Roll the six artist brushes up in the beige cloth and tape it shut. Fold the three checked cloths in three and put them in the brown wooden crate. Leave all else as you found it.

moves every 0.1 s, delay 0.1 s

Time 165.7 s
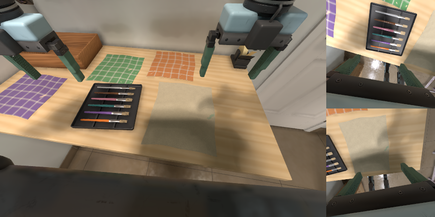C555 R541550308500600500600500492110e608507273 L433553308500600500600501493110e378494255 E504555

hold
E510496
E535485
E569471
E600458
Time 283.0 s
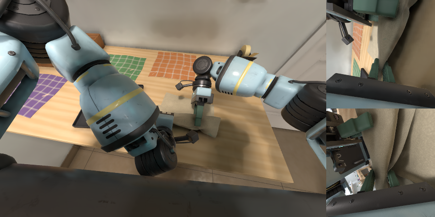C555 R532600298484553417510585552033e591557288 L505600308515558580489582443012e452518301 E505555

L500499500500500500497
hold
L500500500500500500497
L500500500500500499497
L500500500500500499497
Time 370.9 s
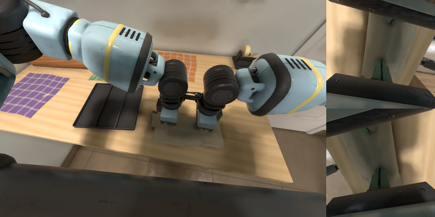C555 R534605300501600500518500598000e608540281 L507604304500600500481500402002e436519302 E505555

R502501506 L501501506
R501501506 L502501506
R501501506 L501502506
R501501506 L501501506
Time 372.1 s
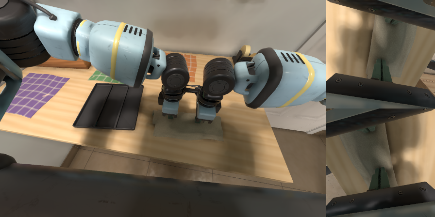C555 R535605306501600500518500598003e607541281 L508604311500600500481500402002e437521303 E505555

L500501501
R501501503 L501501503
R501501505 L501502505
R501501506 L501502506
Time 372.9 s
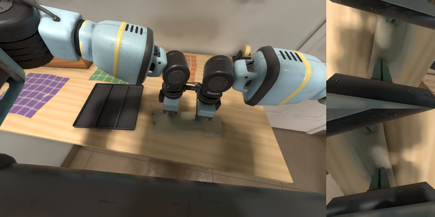C555 R536605310501600500519500598003e606541282 L509604314500600500481500402002e437523303 E505555

R501501506 L501502507
R501501507501500500506 L501501507
R502501507 L502501507
R502501507500500500500 L502501506
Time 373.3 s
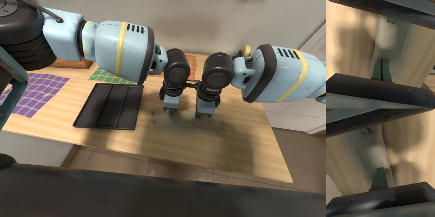C555 R537605312501600500518500598000e606541282 L509604317500600499481499402002e438524304 E505555

R501501506 L501501506
R501501506 L501501507
R501501506 L501501506
R501501505 L501501504
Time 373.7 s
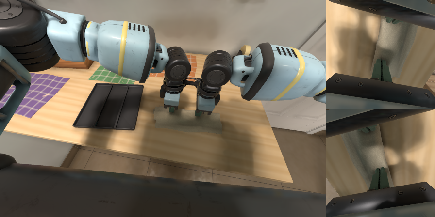C555 R537605315501600500518500598002e606541282 L510604319500600499481499402002e439525304 E505555

hold
hold
hold
R500493500 L500494500501499500500
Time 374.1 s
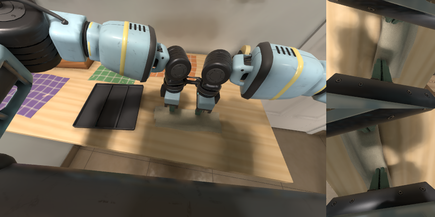C555 R537605315501600500518500598002e606541282 L510604320500600499481499402002e439525304 E505555

R500487498501500501500 L499487499
R498487491 L498487491
R497492483 L497492482
R497498483 L497498482
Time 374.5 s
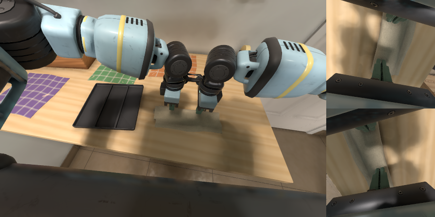C555 R537600313500600501518499598002e607539281 L509600317500600500482500402002e437521303 E505555

R498502487 L498502487e499496499
R498504490 L498504489e500496499
R498504491 L498504490
R499503494 L499502494
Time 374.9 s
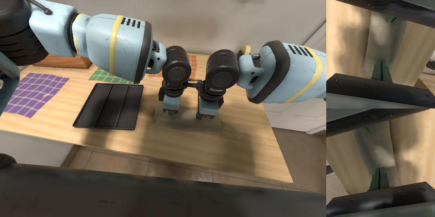C555 R536601307500600501518499598002e608540281 L508601311500600501482501402002e436520302 E505555

hold
R500500500
hold
hold
R500502500 L500502500
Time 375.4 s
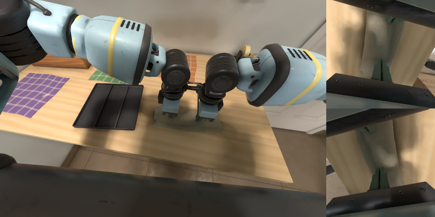C555 R535602306500600500518500598002e608540281 L508601310500600500482500402002e436520303 E505555

R500504500 L500504500
R500505500 L500505500
R500505500 L500505501
R500505500 L500505501
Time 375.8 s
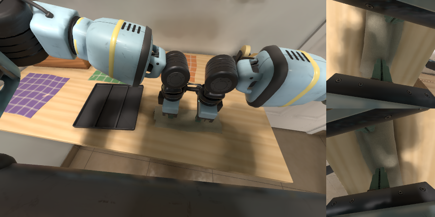C555 R535603306500600501518499598002e608541281 L508603310500600500482500402002e436521303 E505555

R500504500499500500500 L500505500
R500504501 L500504500
R500505501 L500504500
R500505500 L500505500
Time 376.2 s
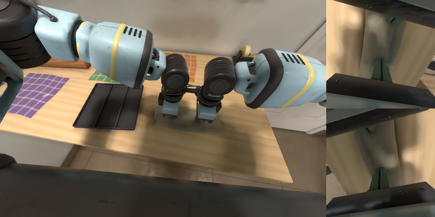C555 R535605306500600500518500598002e608543281 L508604311500600500482500402002e437522303 E505555

R500504500 L500505500499501500500
hold
R500501500 L500501500500500500500
R500500500 L500500500
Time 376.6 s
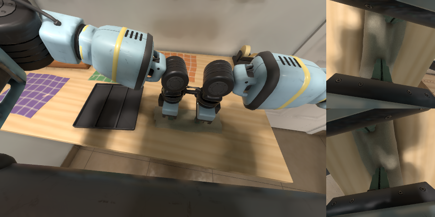C555 R536606306500600500518500598002e607543281 L508606311500600500481500402002e437523303 E505555

hold
hold
hold
hold
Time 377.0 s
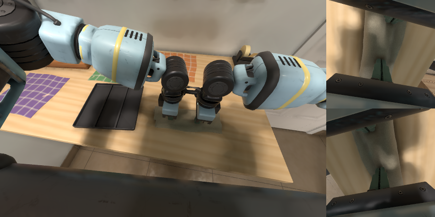C555 R535606306500600500518500598002e607543281 L508606311500600500481500402002e437523303 E505555

hold
hold
L500501500
R500501500
L500502500
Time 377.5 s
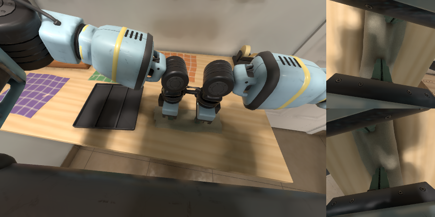C555 R535606306500600500518500598002e608543281 L508606311500600500481500402002e437523303 E505555

R500502500
L500501499
R500501501 L500501501
R500501504 L500501504
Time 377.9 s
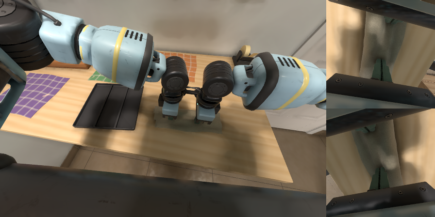C555 R535607306500600500518500598002e607543281 L508606311500600500481500402002e437523303 E505555

R501501506 L501501505
R501501506 L501501506
R501501506 L501501507
R501501506 L501501507
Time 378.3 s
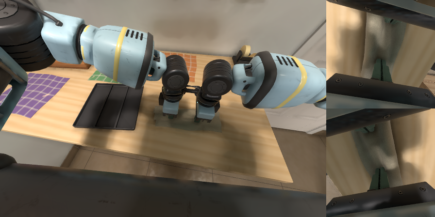C555 R536607309500600500518500598002e607544281 L509606313500600500481500402002e437524304 E505555

R502501507 L501502506
R502501507 L501501506
R501501506 L501501506
R501501506 L501502507
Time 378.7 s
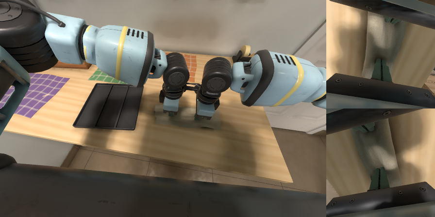C555 R536607311500600500518500598002e607544282 L509606315500600500481500402002e438525304 E505555

R501501507 L501501507
R501501507500501500500 L502501506
R501501506 L502501507
R502501506 L501501507
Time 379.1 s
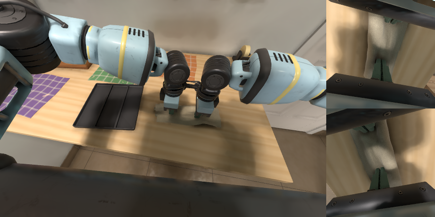C555 R537607314500600499519501598002e606544282 L510606318500600500481500402002e438526304 E505555

R502501507 L501501507
R501501507 L501501507
R501501507 L501501507
R501501507 L501501507
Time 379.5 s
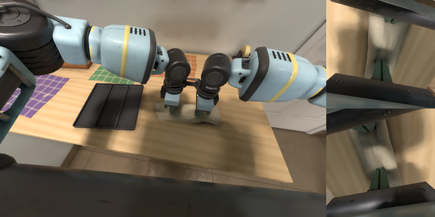C555 R537607317500600499519501598002e605544282 L510606321500600500481500402002e439527304 E505555

R501501506 L501501507
R501501506 L501501506
R501501507 L501501506
R501501507 L501501507
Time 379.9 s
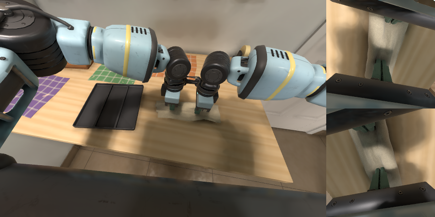C555 R538607319500600500519501598002e605544283 L511606323500600500481500402002e440528304 E505555

R501501507 L501501507
R502501506 L502501507
R501501506 L502501507
R501501507 L501502507
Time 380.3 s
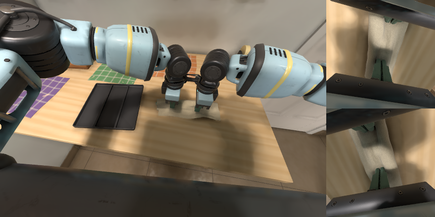C555 R539607322500600500519501598002e604545283 L511606326500600500481500402002e441529304 E505555

R501501507 L501501507
R501501507 L501501506
R501501505 L501501505
R501501503
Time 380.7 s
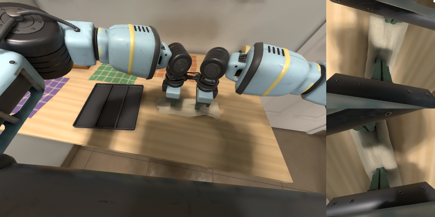C555 R539607325500600500519500598002e603545284 L512606329500600500481500402002e442530304 E505555

R500501501 L500501501
hold
hold
R500489500 L500491501
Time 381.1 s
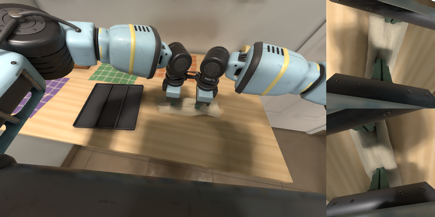C555 R539607325500600500519500598002e603545284 L512606329500600500481500402002e442530304 E505555

R500477499501499500500 L500482500
R499478493 L499482493501500500500
R498487487 L497488487
R498494488 L498494488
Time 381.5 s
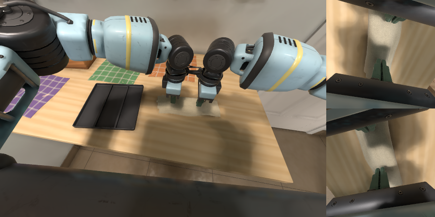C555 R539600322500600501518499598002e605541283 L511599326500600501481501402002e440526304 E505555

R498499492 L499499491
R498502493 L499501493
R499502494 L499501494e499495499
R500501496 L499501496
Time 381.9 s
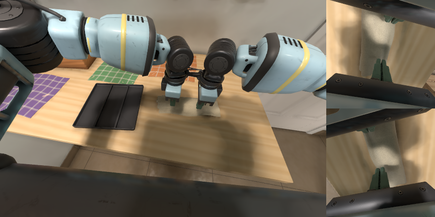C555 R538600319500600501518500598002e606541282 L511599323500600501481501402002e439525304 E505555

hold
hold
L500500500
hold
L500500498 B501500500
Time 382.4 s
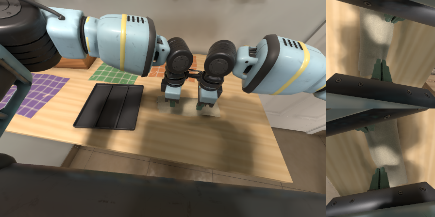C555 R538600319500600500518500598002e606542282 L511600323500600501481501402002e439524304 E505555

L500500497 B503500500
L500500496 B504500500
L499500495 B506500500
L499500492 B508500500
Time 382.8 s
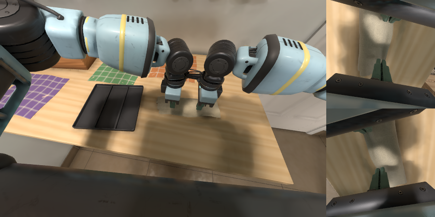C555 R538600319500600500518500598002e606542282 L510600321500600501481501402002e438524303 E505555

L499500490 B510500500
L500500489 B511500500
L499500488 B513500500
L499500487 B514500500
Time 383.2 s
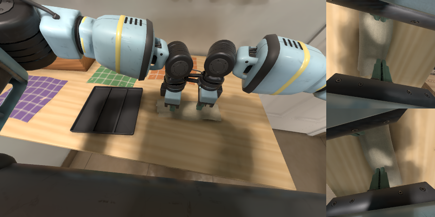C555 R538600319500600500518500598002e606542282 L510600316500600501481501402002e437523303 E505555

L499500486 B514500501
L499500485 B515500501
L498499484e499493498 B516500500
L499500484 B516500500
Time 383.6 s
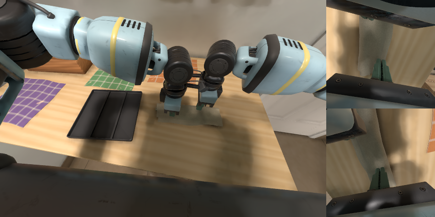C555 R538600319500600501518500598002e606541282 L509599309500600501481501402002e436521303 E505555

R500500500 L499500484 B516500500
L499499484 B516500500
L498500484 B516500500
L499500485 B516500500
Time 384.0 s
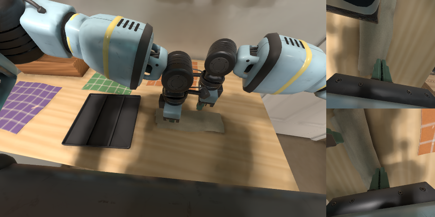C555 R538599318500600501518500598002e606541282 L509599302500600501481501402002e436519302 E505555

L499500486 B515500500
L499500487 B513500500
L499500487 B512500501
L499500489 B511500501
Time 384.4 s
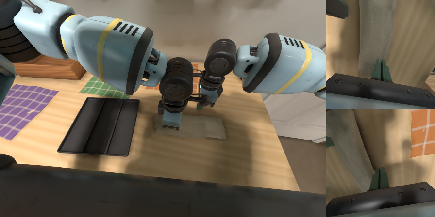C555 R538599318500600500518500598002e606541282 L508599297500600501481501402002e436518302 E505555

L499500491 B510500500
L500500492e502496499 B508500500
L500499493e502496499 B506500500
L499500495e502497499 B505500500
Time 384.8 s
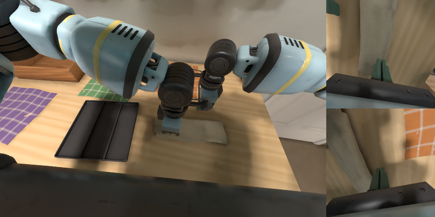C555 R538600318500600500518500598002e606541282 L508599293500600501481501402002e436517302 E505555

hold
L500500499
hold
hold
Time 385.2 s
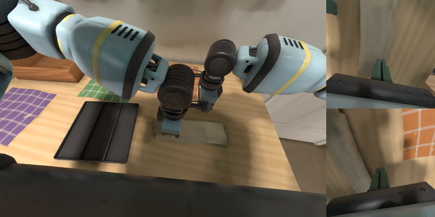C555 R538600318500600500518500598002e606541282 L508599292500600501481501402002e437517302 E505555

hold
hold
R508490503500500500506 L502500500
R515480506500500500507 L503500500
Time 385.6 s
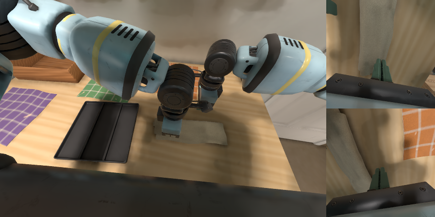C555 R539598319500600500518500598005e607541282 L508599292500600501481501402002e437517302 E505555

R518477507 L504501499
R519478507500500500504 L504501500
R527479510503500500500 L504501500
R535481513507499499503 L504500500
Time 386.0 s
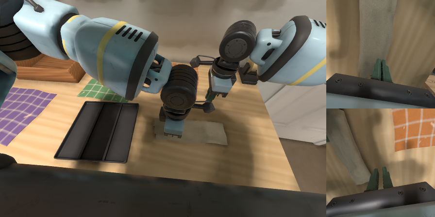C555 R548588322500600502518498598012e612537278 L510599292500600501481501402002e439517302 E505555

R539483515509499499500e522490481 L505500500
R539483515509499499503 L504500500
R539483515508500499500 L504501500
R539483515508500499504 L504502499
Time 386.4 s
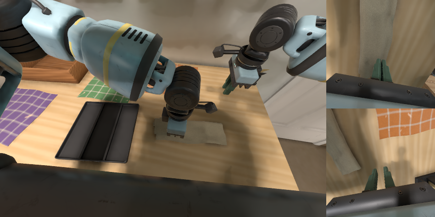C555 R565582329501599515517485597018e621534270 L512601293500600501481501402002e440518302 E505555

R539482515509499499500 L504501499
R538483515509499499500 L504500500
R539488517509499499500 L504500500499500500500
R539494520508499498504 L504501500
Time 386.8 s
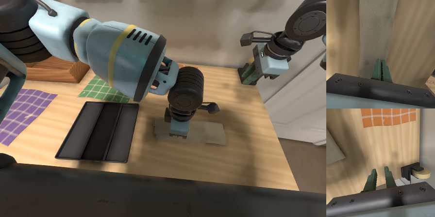C555 R582575336502596528515472595022e629534261 L513601292500600500481500402002e442519302 E505555

R540497522508499498500e511500487 L504501500
R540497522509499499500 L504500500
R540496521509499499500 L504500500
R539496521509499499504 L504500500
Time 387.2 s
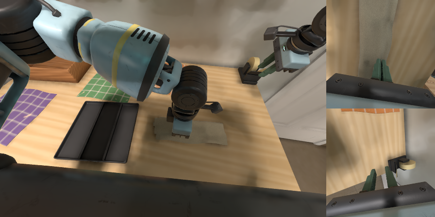C555 R600572345503592540513460591026e632534256 L515600292500600500481500402002e443519302 E505555

R539497522509499499500 L504501499
R537497521509499499500 L503501500
R524498512 L502500500
R508499504502500499500
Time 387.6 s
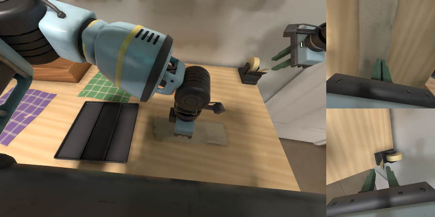C555 R614572352504587549511451586030e634536253 L516600292500600500481500402002e445519302 E505555

hold
R499500500
hold
L500502500
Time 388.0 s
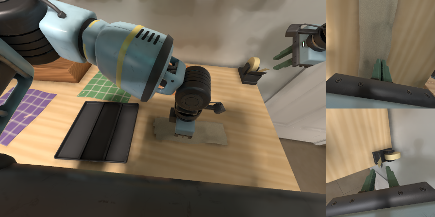C555 R614571353505587550511450586030e634536253 L516600292500600500481500402002e445519302 E505555

L500504500
L500505500
L500505500
L500505500
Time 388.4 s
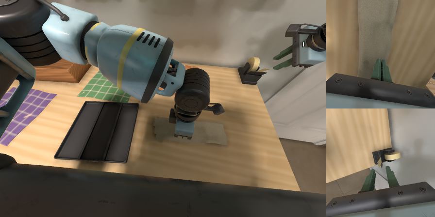C555 R614571353505587550511450586030e634536253 L516602292500600500481500402002e445521302 E505555

L500505500
L500505500
L500505500
L500504500
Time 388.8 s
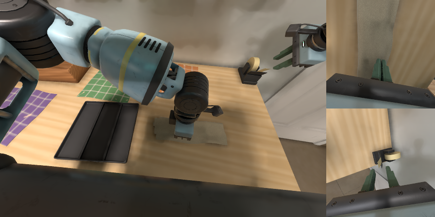C555 R614571353505587550511450586030e634536253 L516604292500600500481500402002e445522303 E505555

L500504500
L500505500e501500500
L500505500e501500500
L500504500e501500500
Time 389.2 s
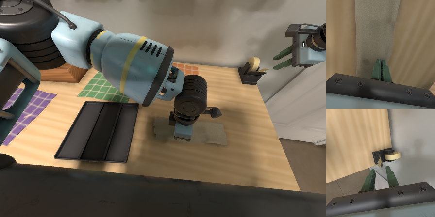C555 R614571353505587550511450586030e634536253 L516606292500600500481500402002e446522303 E505555

L500504500
L500500500
hold
hold
